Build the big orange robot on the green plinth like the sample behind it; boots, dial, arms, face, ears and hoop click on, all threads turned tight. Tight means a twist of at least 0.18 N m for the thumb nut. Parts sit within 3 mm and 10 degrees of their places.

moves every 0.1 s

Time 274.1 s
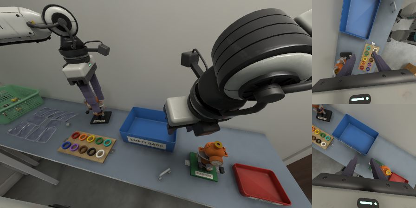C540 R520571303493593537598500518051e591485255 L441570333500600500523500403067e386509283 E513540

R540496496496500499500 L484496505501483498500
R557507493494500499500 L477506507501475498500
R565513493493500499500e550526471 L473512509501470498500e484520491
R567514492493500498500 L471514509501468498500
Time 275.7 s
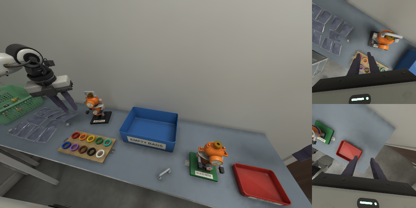C540 R627591290499600501598501518051e635527215 L391593348493599514587500549027e369532269 E513540

R520503500 L468515508502468502500
R507500500 L469515508502469502500
L469516507502469502500
L469517507502468503500
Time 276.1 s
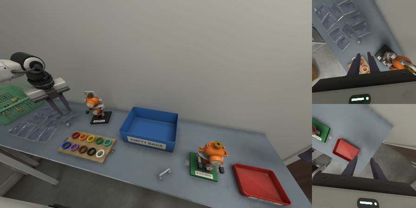C540 R630592290499600500598501518051e635527215 L377600351484598510555500584027e370533271 E513540

R500500501 L469520508502468503500
L469524507501468503500
L471532506501470503500
L475538505501474503500
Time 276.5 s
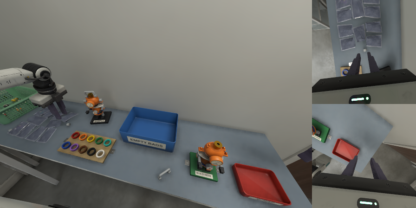C540 R630592290500600500598500518051e635527215 L364612354477597502511500599027e374532277 E513540

L483536504501483502500
L492529502500491501500
L498516500
L500505500
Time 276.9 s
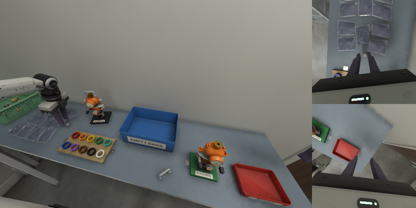C540 R630592290500600500598500518051e635527215 L361622354476597499498501600027e377535283 E513540

hold
hold
L499511502
L498522503501501500500
L499524502
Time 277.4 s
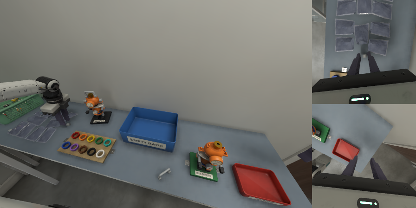C540 R630592290500600500598500518051e635527215 L361627355475597500499500600027e378536285 E513540

L500519501
L500510500
L500503500
L500500500
L500500500500500500480
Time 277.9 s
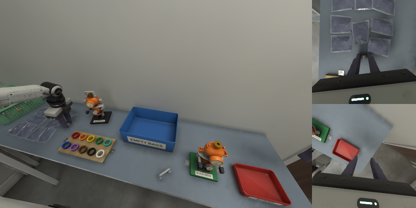C540 R630592290500600500598500518051e635527215 L361632355475597500499500600027e379538286 E513540

hold
hold
hold
hold
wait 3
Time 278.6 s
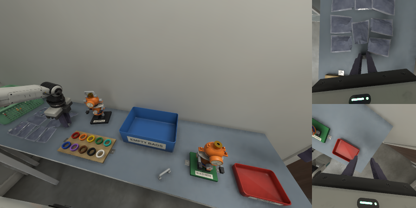C540 R630592290500600500598500518051e635527215 L361632355475597500499500600017e379538286 E513540

L502488499500501500500e495500494
L507476498500504500500e491498488
L523468494500511500500
L540466489500519500500
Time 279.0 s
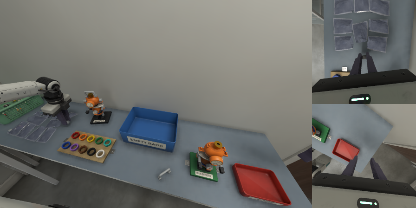C540 R630592290500600500598500518051e635527215 L365623354476597503508499600017e376537281 E513540

L553470485500525500500
L560475483499528500500
L563479483499530500500
L564481483499530499500
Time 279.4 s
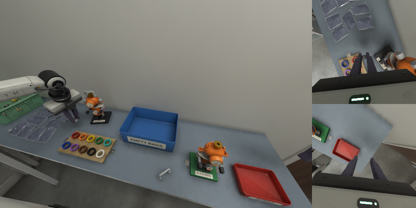C540 R630592290500600500598500518051e635527215 L390611348478597513547499588017e371536273 E513540

L565483482498531499500
L565484481498531499500
L566484481499531499500e507488511
L567483482499531499500e511485517
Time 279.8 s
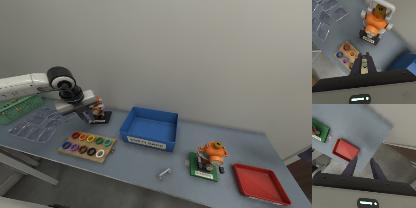C540 R630592290500600500598500518051e635527215 L418604340486597521581499559017e373533275 E513540

L566483482499531500500
L566484481499531500500
L567484480499531499500
L567483480499530499500
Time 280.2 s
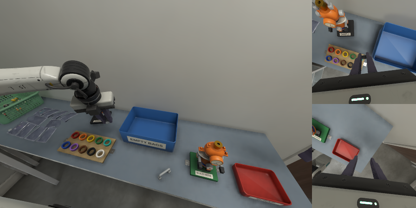C540 R630591290500600500598500518051e635527215 L447596332496597525599500516017e381527286 E513540

L566483480499530499500e530479528
L566483481499531499500e536479528
L567483480499531499500e540480527
L567484479499531499500e543483525
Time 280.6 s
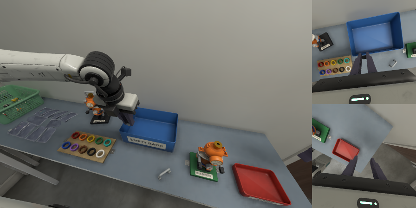C540 R630592290500600500598500518051e635527215 L475589323507597523596501470017e396518299 E513540

L566483480500531499500e545485522
L566483480500530499500e548487520
R500500500 L565483480499530499500e550490517
L565483479499530499500e551492513
